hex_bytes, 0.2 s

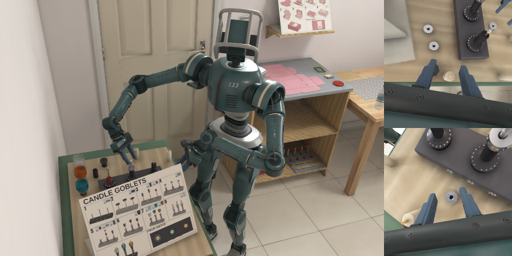R -264 1188 1468, 44 87 -22, -44 0 -90, 45. L -23 1129 1338, -60 79 -7, -14 -1 99, 45. Base. Camera 2115, 2 56 83, 100 -3 0

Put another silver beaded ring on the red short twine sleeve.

7D2807848800800800986800800800800800800961800800800
